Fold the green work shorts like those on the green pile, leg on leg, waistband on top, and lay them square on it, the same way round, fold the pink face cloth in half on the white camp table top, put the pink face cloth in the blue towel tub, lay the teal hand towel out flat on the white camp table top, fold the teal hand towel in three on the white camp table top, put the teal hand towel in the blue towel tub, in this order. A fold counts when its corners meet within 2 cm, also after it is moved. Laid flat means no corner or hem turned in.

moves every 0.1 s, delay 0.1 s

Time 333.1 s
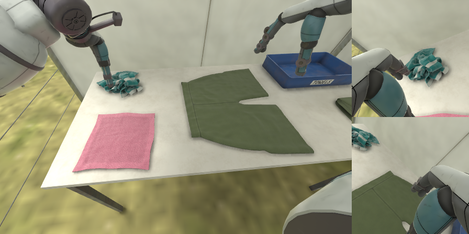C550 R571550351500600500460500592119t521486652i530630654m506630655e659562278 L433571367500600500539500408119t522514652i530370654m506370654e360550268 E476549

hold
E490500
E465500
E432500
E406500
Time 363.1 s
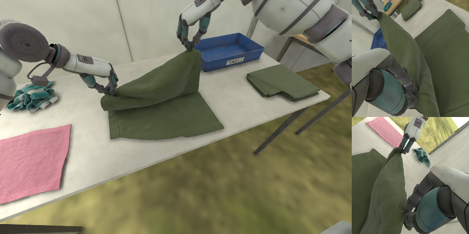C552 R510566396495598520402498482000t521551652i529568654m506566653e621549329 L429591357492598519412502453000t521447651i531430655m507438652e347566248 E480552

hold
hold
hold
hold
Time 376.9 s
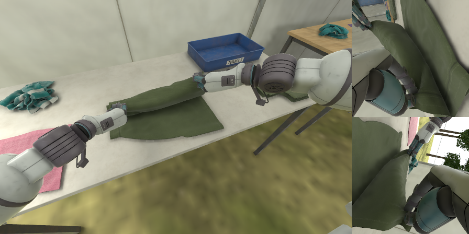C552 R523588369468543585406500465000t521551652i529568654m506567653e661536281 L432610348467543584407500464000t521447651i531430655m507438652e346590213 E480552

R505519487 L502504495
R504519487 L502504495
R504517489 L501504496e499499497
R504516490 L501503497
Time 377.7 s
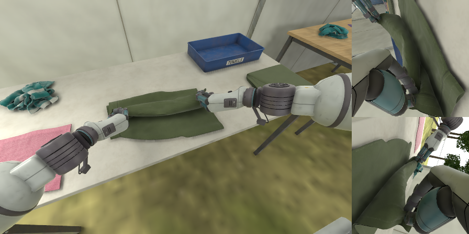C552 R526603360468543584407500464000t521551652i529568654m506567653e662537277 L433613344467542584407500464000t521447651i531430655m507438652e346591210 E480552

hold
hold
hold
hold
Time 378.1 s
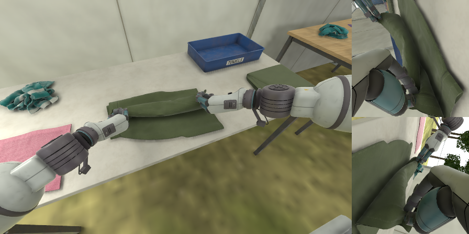C552 R526603359468543584407500464000t521551652i529568654m506567653e662537277 L433614344467542584407500464000t521447651i531430655m507438652e346591210 E480552

R502504497 L501501498
R503507493 L502502496
R504509490 L502503494
R504511489 L503503492
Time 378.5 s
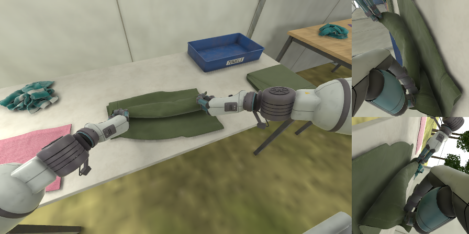C552 R527606357468543584407500464000t521551652i529568654m506567653e663538275 L434614343467542584407500464000t521447651i531430655m507438652e346592209 E480552

R505513488 L503504492
R505514488 L503504492
R505515488 L503505492
R506515487 L503505491
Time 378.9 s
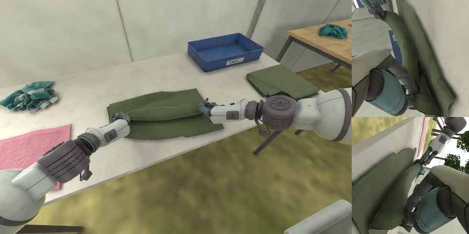C552 R529611353468543584407500464000t521551652i529568654m506567653e664539272 L435616340467543584407500464000t521447651i531430655m507438652e347592207 E480552

R506514488 L502504492
R505512489e503502493 L502504492
R504511491e501501496 L502503494
R503510492500500500500e502500496 L502503495
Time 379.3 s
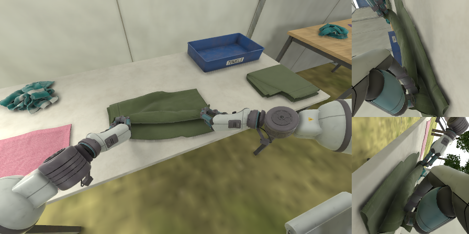C552 R531616348468543585407500464000t521551652i529568654m506567653e665541269 L436618336467543584407500464000t521447651i531430655m507438652e347593204 E480552

R502505496
hold
hold
hold
hold
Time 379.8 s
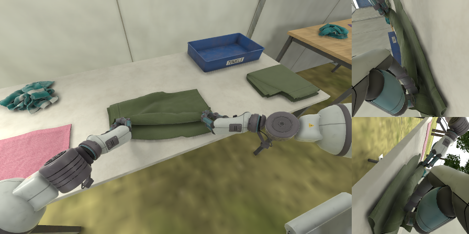C552 R532618346468542585407500464000t521551652i529568654m506567653e665541268 L437618335467542584407500464000t521447651i531430655m507438652e347594203 E480552

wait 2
Rt503518493 L500500500501501499500t503482493i498517494
Rt502511496i500491496m500499499 Lt502489496i498512495m500499500
Rt500498500i500500499m500505501 Lt501503500i498502498m499492502
Rt500491502i501505501m500507502 Lt500511502i499497500m499491502
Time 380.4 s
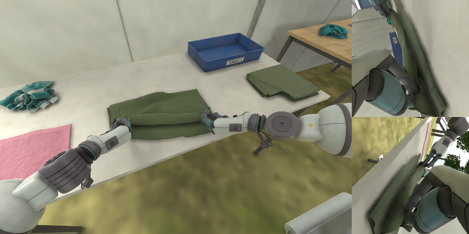C552 R532618346468543585407500464000t521551652i529569654m506567653e665541268 L437618336468542585406501465000t521447651i531430655m507437652e347594203 E480552

Rt500490502i500505501m500507502 Lt501512502i499496500m499491502
Rt500491502i500505501 Lt501511502m500494502
Rt500497500i500502500 Lt500504501i500498500m500496501
Lt500501500
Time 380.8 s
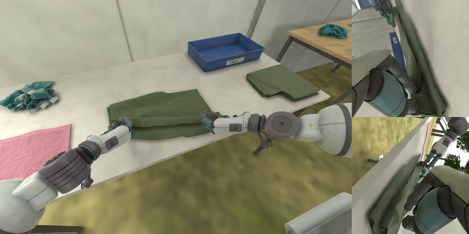C552 R532618346468543585407500464013t521541654i530574655m506574655e665541268 L437618336468542585406501465013t522459653i530426655m506427654e347594203 E480552

Rt500498500i500503500m500502500 Lt500501500i500498500m500496500
Lm500497500
Li500498500
Rm500501500
Rt500497500i500503500m500504500 Lt500504500i500496500m500497500
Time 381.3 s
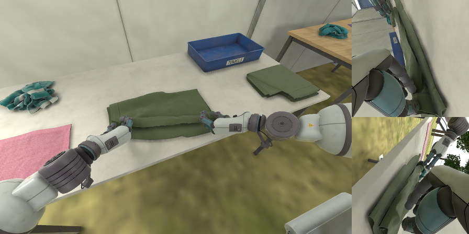C552 R532618346468543585407500464017t521539653i530577655m506576655e665541268 L437618336468542585406501465017t522460654i530424655m506423655e347594203 E480552

Rt500497500
Lt500503500
Li500499500
hold
Rt500499500i500501500 Lt500501500m500499500
Rt500497500i500503500m500503500 Lt500503500i500497500m500497500
hold
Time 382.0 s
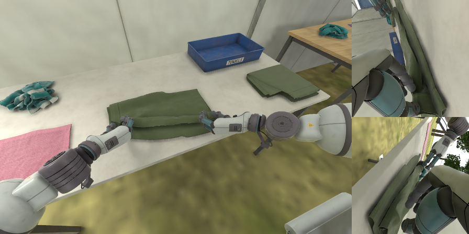C552 R532618346468543585407500464023t521536653i530580655m506580655e665541268 L437618336468542585406501465024t521464653i530420655m506420655e347594203 E480552

hold
hold
hold
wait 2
R500497501499501499500t501498500i500501500m500501500 L500496500498500500500t500502500i500499500m500498500
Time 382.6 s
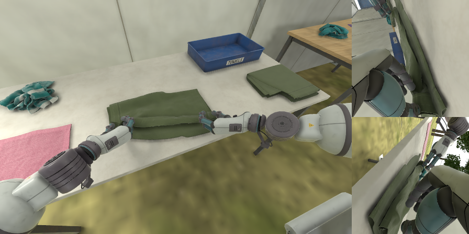C552 R532618346468543585407500464029t521533653i530583655m506583655e665541268 L437618336468542585406501465029t521467653i530417655m506417655e347594203 E480552

R500493501497501499500t501499500 L500492500496500499500t500501500m500499500
R500492501496500498500t500497500i500503500m500503500 L499490501495500498500t500503500i500497500m500497500
R499492502496500498500 L499490502496500498500
R498492501496500499500i500501500m500501500 L500491501496500499500i500499500m500499500
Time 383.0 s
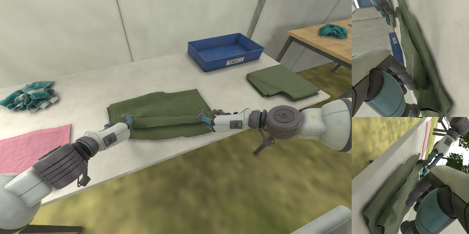C552 R532616347469547583406501465033t521532653i530585655m506585655e665538268 L437615336469547583406501465033t521468653i530415655m506415655e346591205 E480552

R499492502497500499500t500497500i500503500m500503500 L501493501496500499500t500503500i500497500m500497500
R499493502497500499500t500497500 L501493501496500499500
R498494501497500499500 L500493501496500499500
R498493501497500499500t500499500 L500493502497500499500
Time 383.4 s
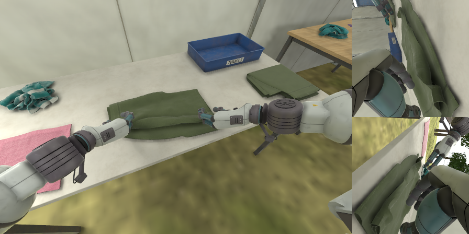C552 R531613347470551580406500465039t521529653i530588655m506588655e665534271 L437612336470552580406500465039t521471653i530412655m506412655e344588209 E480552

R499493503496500499500t500497500i500503500m500503500 L500493502497500498500t500503500i500497500m500497500
R499494503496500499500 L500493502496500498500
R498494503496500498500 L500493502496500499500
R497494503496500498500e498494506 L500494502496500499500
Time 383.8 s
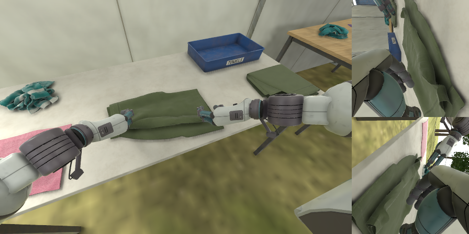C552 R531611348471556577406500465044t521526653i530590655m506591655e664530273 L437610337471556577406500465044t521474653i530409655m506409655e343585212 E480552

R497494504495500498500t500496500i500503500m500503500e498495506 L500494503495500498500t500504500i500497500m500497500
R496494504494500498500t501500500i500499500m500499500e497495508 L500493503494500497500t501500500i500501500m500501500
R496496503492501498500t500497500i500502500m500502500e495496510 L500494504492500497500t500503500i500498500m500498500
R495496504490501497500t500495500i500505500m500504500 L499495506489500497500t500505500i500495500m500495500
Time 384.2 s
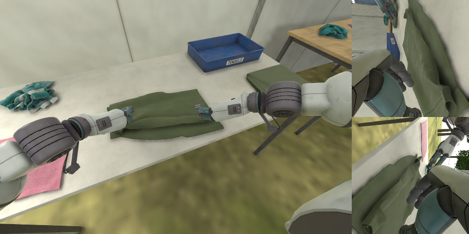C552 R529608349473565572406500465047t521524653i530591655m506592655e662527277 L437607338473565571406500465047t521476653i530409655m506409655e342580217 E480552

R494495507488501497500t500497500i500503500m500503500 L499494508488501496500t500503500i500497500m500497500e497482520
R492496508487502497500t500495500i500505500m500505500 L500495510487501495500t500505500i500496500m500495500
R491497508486502496500t500499500i500501500m500501500 L500495512486501495500t500501500i500499500m500500499
R490497509485502496500t500496500i500504500m500504500 L500495513485501495500t500504500i500496500m500496500
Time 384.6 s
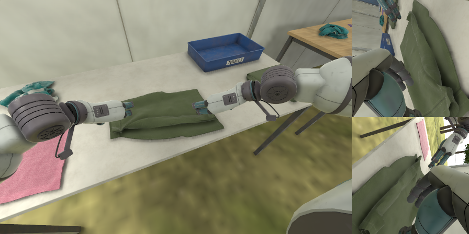C552 R527607351478576561406499467056t521520653i530596655m506596655e661533281 L437606340477577560406499466056t521480653i530404655m505404655e342575224 E480552

R489497510485502496500t500499500i500501500m500501500 L500496514485501495500t500501500i500499500m500499500
R489497511485502496500t500496500i500504500m500504500 L500497515485501495500t500504500i500496500m500495500
R489498511485502495500t500499500i500501500m500501500 L499497516485501495500t500502500i500499500m500499500
R489498511486502495500t500495500i500504500m500504500 L499497515485501495500t500505500i500495500m500495500
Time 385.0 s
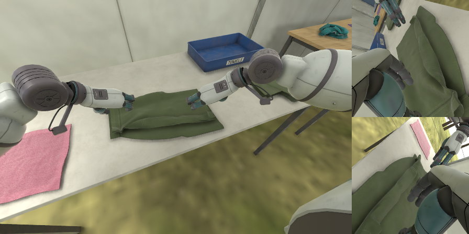C552 R523607354484589543405498469062t521517653i530599655m506599655e655554288 L437604346484589542405498468061t521483653i530401655m505401655e343571235 E480552

R490499510486502496500t500498500i500501500m500501500 L499498514486501495500t501502500i500498500m500499500
R491499509486503496500t501495500i500505500m500504500 L499499513487501495500t501505500i500495500m500496500
R491500509487502495500t501499500i500502500m500501500 L499500512487501496500t500502500i500499500m500499500
R492502509488502495500t500496500i500505500m500505500 L499502512488501496500t500505500i500496500m500495500
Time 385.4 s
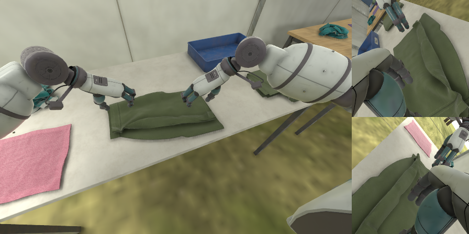C552 R519607358491597524404498473068t521513653i530602655m506602655e645569299 L437604351492597523405499470069t521487653i530397655m505397655e347570245 E480552

R493505508489502496500t500498500i500501500m500502500 L499505512489501496500t500502500i500498500m500498500
R493507508489502496500t500495500i500504500m500505500 L499507510489500496500t500505500i500495500m500495500
R493508508490501496500t500498500i500501500m500502500 L499508509489500496500t500502500i500498500m500498500e509500516
R494510507490501496500t500495500i500505500m500505500 L499509509490501496500t500505500i500495500m500495500
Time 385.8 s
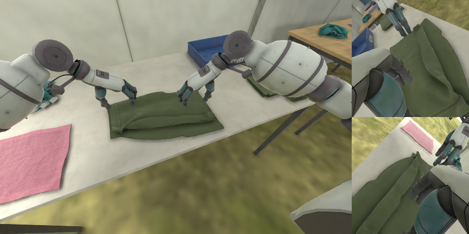C552 R516609360498600507403499475076t521510653i530606655m506606655e635576307 L437606354498600506404500471077t521491654i530393655m505394655e352571254 E480552

R495510507491502496500t500498500i500502500m500502500 L499510509491501496500t500502500i500498500m500498500
R496510507492502496500t500495500i500505500m500505500 L499510508492500497500t500505500i500495500m500495500
R496508506493501497500t500498500i500502500m500502500 L499509507493500498500t500503500i500498500m500497500
R496508504493501498500t500495500i500505500m500505500 L499508506493501498500t500506500i500495500m500494500
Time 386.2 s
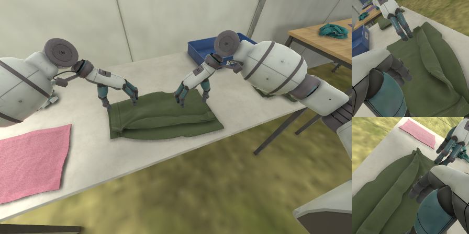C552 R515613363503600494403502477083t521506654i530610655m506610655e627581313 L437610357503600493404501472085t521495654i530389655m505389655e356572260 E480552

R497506503495501498500t500492500i500507500m500507500 L499506504495501498500t500508500i500493500m501493500
Rt500492500i500508500m500508500 L500503502i500493500m501493500
hold
Lm500498500
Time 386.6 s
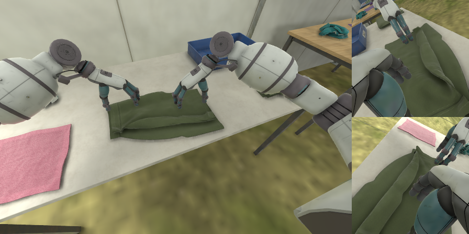C552 R514615364505599488403502478099t521498654i530618655m506618655e623583315 L437612359505599487404502473101t521503654i530382655m506382655e359573263 E480552

R500500500t500499500
L502501500t500498500i500502500m500502500
R500502500501500500500 L506502501501501501500t500497500m500501500
R500503500502500500500 L511503500501502501500t500501500i500499500
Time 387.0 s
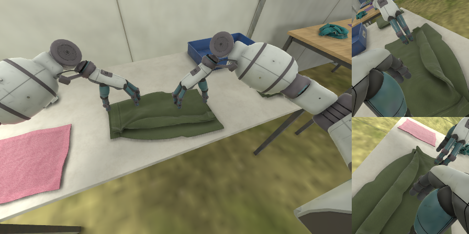C552 R514615364505599488403502478102t521496653i530619655m506619655e623583315 L438613359505599487404501473100t521502654i530382655m506381655e359573263 E480552

R501504499502500500500 L515503500502502501500t500498500i500502500m500503500
R501505499503500501500 L517505499502502501500t500497500i500504500m500505500
R501506499503500501500 L518506498503503502500i500504500
R501507499503500500500 L518507497503503502500t500495500i500505500m500505500e504501504
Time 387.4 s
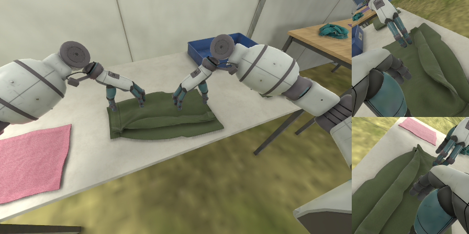C552 R514617364504600492403503478102t521496653i530619655m506619655e625583314 L444614358503599490403500476094t521500654i530385655m506385655e361574265 E480552

R500507499503499500500 L518507497503503501500t500493500m500505500e503501504
R500507498503499501500e506498496 L516508496503503501500t500492500i500504500m500505500
R501507498 L515510496t500497500i500504500m500505500
R502507497 L514509495t500498500m500505500
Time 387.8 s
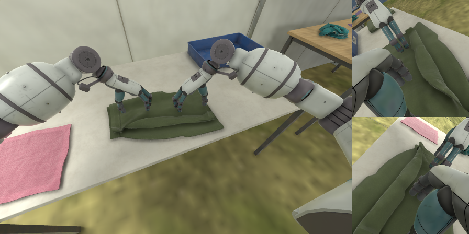C552 R514620363504600496403503477102t521496653i530619655m506619655e626583313 L451618357500600494402499481081t522492654i530390655m506391655e362575267 E480552

R502508496 L513511494t500498500i500504500
R502506496 L511510495i500503500
R502505497 L509509496t500500499i500501500
R502504497 L506506497t500493500i500504500m500503500
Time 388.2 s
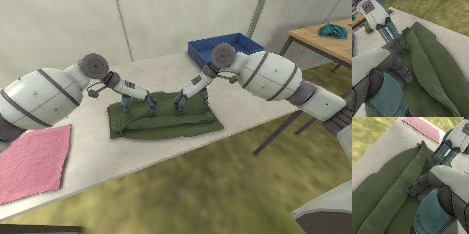C552 R515623362504600496403503477102t521496653i530619655m506619655e628583311 L456622355500600494402499481075t522490654i530394655m506395655e364578267 E480552

L503503498t500499500i500501500m499500500
hold
hold
Lm500499500
R500501499 L500500499
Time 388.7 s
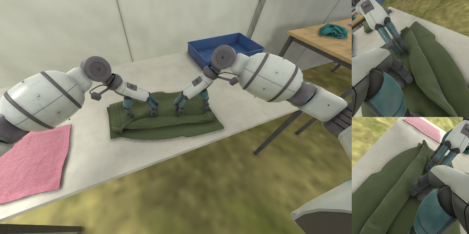C552 R515624361504600496403503477102t521496653i530619655m506619655e629583310 L458623354500600494402499481073t521489654i530395655m505395655e364579267 E480552

R501501497 L501501497
R502500495 L502501494
R503499494 L502500493
R503500493 L503500493
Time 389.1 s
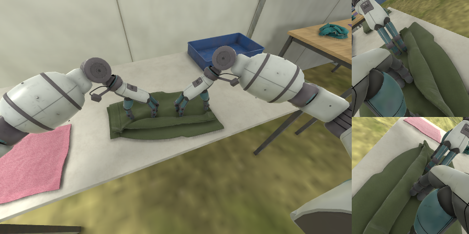C552 R516624359504600496403503477102t521496653i530619655m506619655e630582309 L458624352500600494402499481073t521489654i530395655m505395655e364579266 E480552

R503500492 L503500492
R503500492 L503500491500501500500
R504500491500501500500 L503500491
R504501491 L504500491
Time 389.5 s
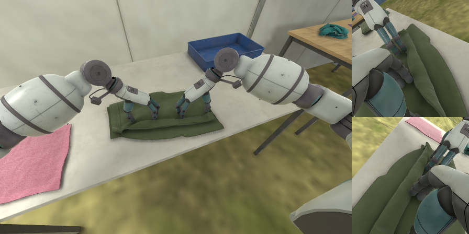C552 R517624356504600496403503477102t521496653i530619655m506619655e632581308 L459623349500600494402499481073t521489654i530395655m505395655e363580264 E480552

R504500491i500501500 L504500490
R504500491t500503500i500498500m500499499 L504501490
R504500490t500507501i500496501m500498500 L504501490
R504500489 L504500490
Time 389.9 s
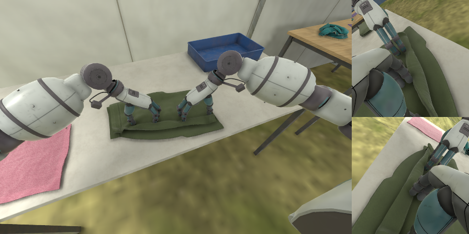C552 R519624352504600496402503478100t521498654i530618655m506619655e635580305 L461624345500600495402499481073t521489654i530395655m505395655e362580263 E480552

R504500490i500497500m500498500 L504500489e496498496
R505500490t501500500i500499500m500499500 L504500489
R505500490t500498499i500501499 L504499489
R505499490 L505499489
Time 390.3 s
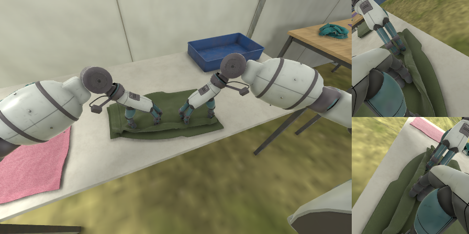C552 R521624348504600496402503478093t521503654i530615655m506617655e638578303 L463623340500600495402499481073t521489654i530395655m505395655e360580261 E480552

R505499489t500498500 L504499490
R505499489t500499500 L504499490
R505499490i500499500m500499500 L504498489
R505498490 L504497489
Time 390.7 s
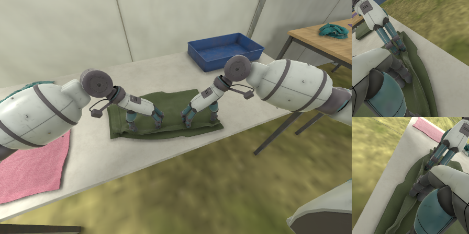C552 R523623343504600496402503478096t521500654i530616655m506617655e642575300 L464623336500600495402499481073t521489654i530395655m505395655e359581259 E480552

R505497490 L504497489
R505497489t500499500 L504498490
R505498489 L505498489
R504498489t500496500i500504500m500503500 L505497489
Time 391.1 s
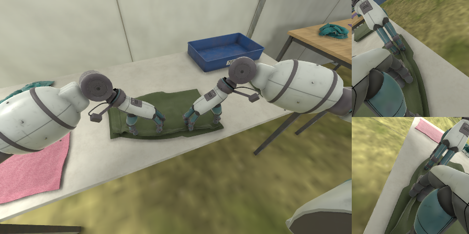C552 R525622339504600496402503478095t521500654i530615655m506616655e645571297 L466622331500600495402499481073t521489654i530395655m505395655e358581257 E480552

R504497489 L505497489
R504497489 L504497489
R504497489 L504497489e497497497
R504497489 L504497489e497496497
